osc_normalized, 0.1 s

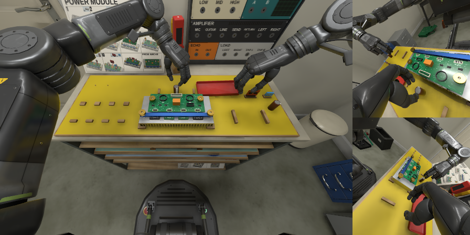R 480 -247 118, 0 0 -100, 6 100 0, 29, tips 15 25 124, 24 69 125, 6 69 126, -10 40 66, -22 39 60. L 564 -2 88, -1 0 -100, 54 84 0, 29, tips 15 -25 125, 23 -69 125, 6 -69 125, -10 -40 66, -21 -39 60. Base. Head 0 45. Camera 182 -2 409, 53 0 -85, 0 -100 0

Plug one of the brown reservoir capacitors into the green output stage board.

[-0.005, -0.127, 0.000, 0.003, -0.001, 0.233, 0.40, 0.000, 0.000, 0.000, 0.000, 0.000, 0.000, 0.000, 0.000, 0.000, 0.000, 0.000, 0.000, 0.000, 0.000, 0.000, 0.000, -0.001, -0.017, -0.006, 0.000, 0.007, 0.38, 0.000, 0.000, 0.000, 0.000, 0.000, 0.000, 0.000, 0.000, 0.000, 0.000, 0.000, 0.000, 0.000, 0.000, 0.000, 0.000, 0.000, 0.000, 0.000, 0.000]
